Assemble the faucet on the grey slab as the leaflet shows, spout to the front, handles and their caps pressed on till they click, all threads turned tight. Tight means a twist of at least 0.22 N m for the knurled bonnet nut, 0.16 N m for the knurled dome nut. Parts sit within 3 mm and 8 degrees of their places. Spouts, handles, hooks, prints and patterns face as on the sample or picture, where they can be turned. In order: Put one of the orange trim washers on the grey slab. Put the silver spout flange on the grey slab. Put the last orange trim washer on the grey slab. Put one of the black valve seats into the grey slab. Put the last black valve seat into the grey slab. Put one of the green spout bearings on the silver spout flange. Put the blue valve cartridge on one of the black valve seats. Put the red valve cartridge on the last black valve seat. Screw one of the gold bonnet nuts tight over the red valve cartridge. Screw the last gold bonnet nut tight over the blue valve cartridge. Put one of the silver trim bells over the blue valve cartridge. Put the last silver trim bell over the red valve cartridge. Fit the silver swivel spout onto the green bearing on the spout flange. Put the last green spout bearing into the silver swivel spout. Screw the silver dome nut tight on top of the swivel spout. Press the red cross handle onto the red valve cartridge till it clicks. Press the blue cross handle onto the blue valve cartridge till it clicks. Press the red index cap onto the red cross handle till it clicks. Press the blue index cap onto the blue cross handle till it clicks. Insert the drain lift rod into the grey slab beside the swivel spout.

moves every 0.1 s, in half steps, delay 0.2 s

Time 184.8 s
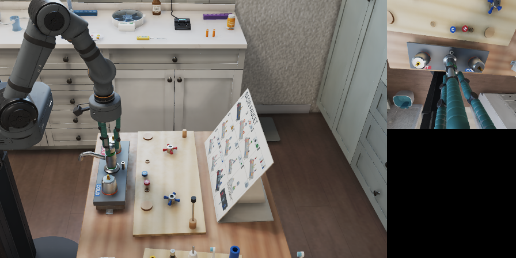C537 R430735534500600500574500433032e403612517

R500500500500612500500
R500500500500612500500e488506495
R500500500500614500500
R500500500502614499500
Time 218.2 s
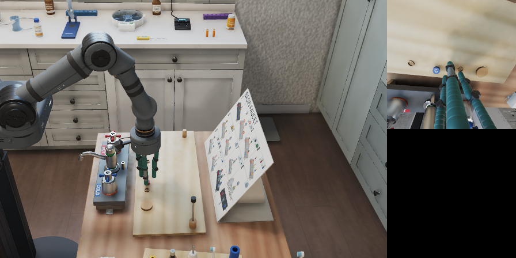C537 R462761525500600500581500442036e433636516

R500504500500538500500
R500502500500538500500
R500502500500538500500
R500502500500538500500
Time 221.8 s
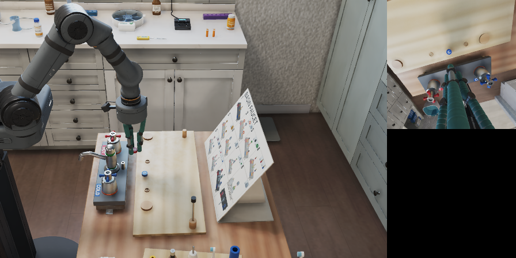C537 R449738538501600500558499418020e417618521

R457484542499428503500
R458484544501426502500
R458482544500426500500
R459482541500426500500e472490516
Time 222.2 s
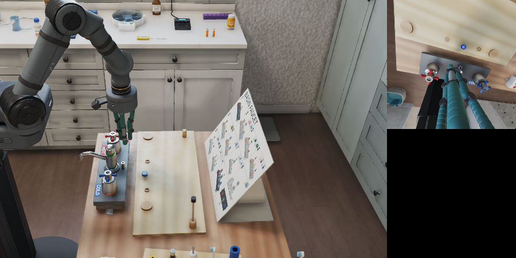C537 R440735547500600500592500461020e411615526

R462488539501426502500e478494514
R465494536501432502500e483500514
R475510525501454502500e496504518
R485524515500480500500
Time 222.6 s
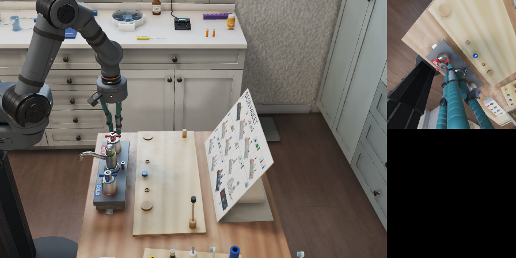C537 R432731556501600500599499515020e405612529

R495520507500494500500
hold
hold
hold
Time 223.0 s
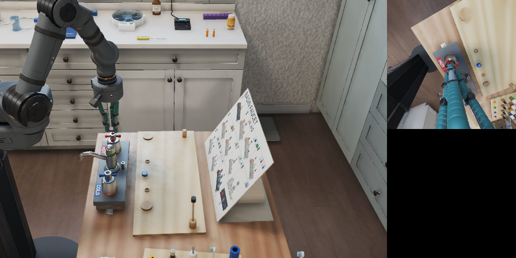C537 R428734560500600500593500536020e405613533

R500508500500498500500
R502516499501494502500
R502520499
R500520500500498500500
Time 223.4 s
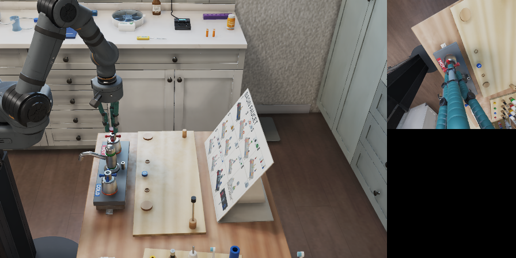C537 R428735560500600500593500537020e405614533

R500520500
R500524500
R500526500
hold
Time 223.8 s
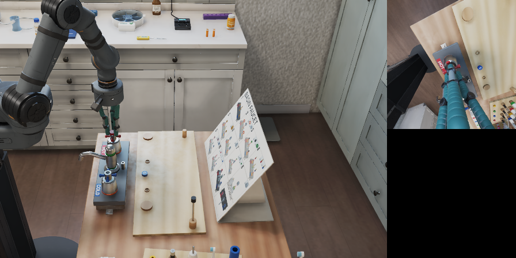C537 R428738560500600500592500539020e407615535

hold
hold
R500510500
R500500500
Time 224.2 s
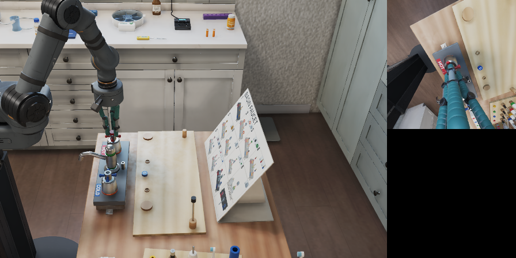C537 R428738560500600500592500539020e407615535

R500498500
hold
hold
hold
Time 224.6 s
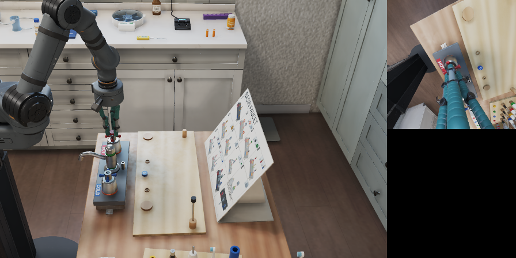C537 R428738560500600500592500539020e407615535

R500500500500500500510
hold
hold
hold
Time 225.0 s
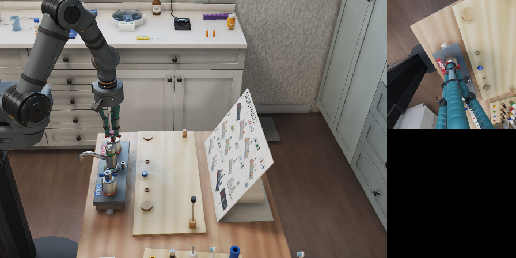C537 R428738560500600500592500539025e407615535

hold
hold
R502480499
R506462494500502500506
R519458485500518500500
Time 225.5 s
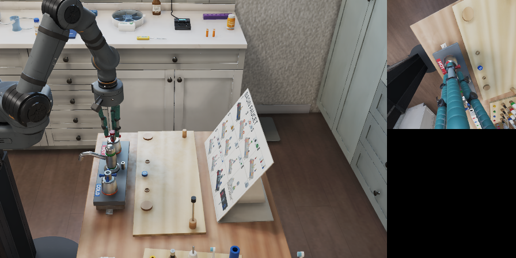C537 R428738560500600500592500539030e407615535

R534468474500536500500
R550486463500554500500
R561504453500566500500
R567514447500570500500
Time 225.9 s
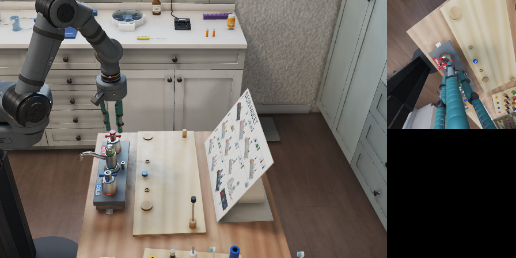C537 R433730556500600500598500522036e405612529

R569514448500570500500
R568516449499572498500
R562522452497570499500
R551534460499558498500
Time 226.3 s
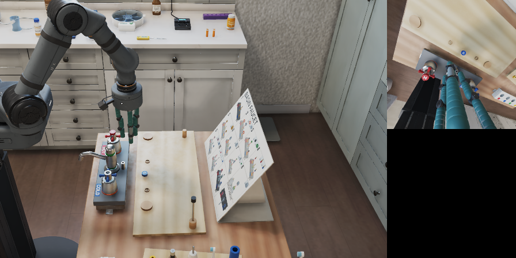C537 R447732545499600501596501470036e413615524

R542550468499544498500
R527572478499526498500e540550498
R513588490
R503586498
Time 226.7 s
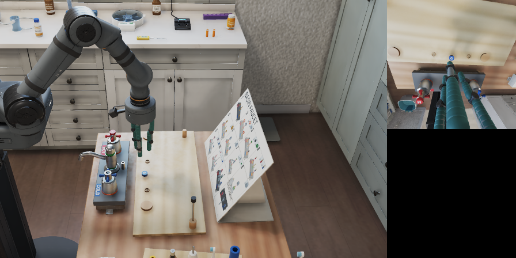C537 R458741537499600500576501435036e423621522

R500574500
R499546503
R498520501
R500504500
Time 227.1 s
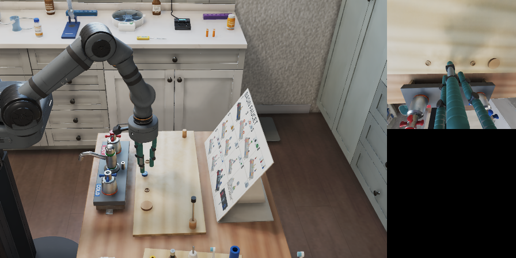C537 R459758536499600500575501434036e431633524

hold
hold
hold
hold
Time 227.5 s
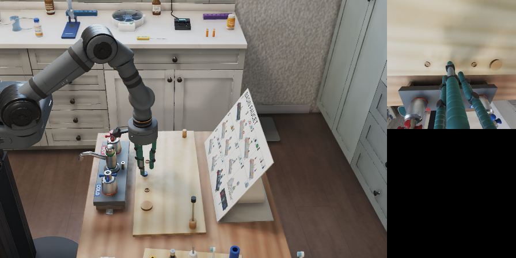C537 R459760536500600500576500434036e432635524

R500514500
R500526500
R500530500
R500524500
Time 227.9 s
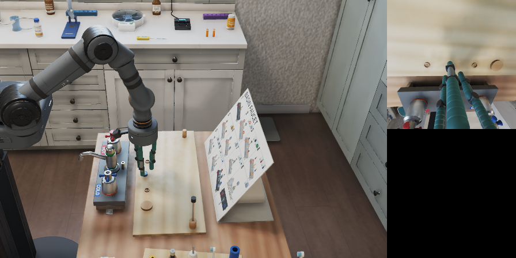C537 R459761536500600500576500435036e433636524

R500514500
R500504500500498500474
R500500500500500500500
R500500500500504500500
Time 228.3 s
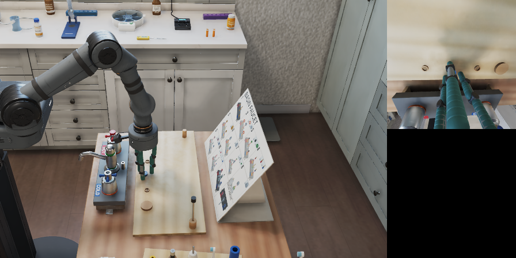C537 R459766536500600500576500435036e435639525

R500500500500502500500
hold
hold
hold
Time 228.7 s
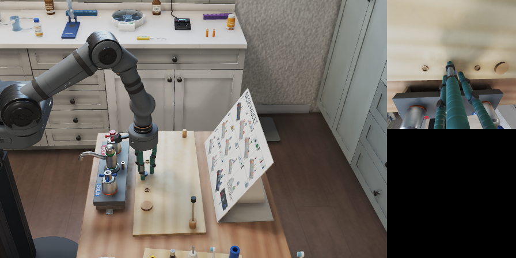C537 R459766536500600500575500434036e435639525

hold
hold
hold
hold
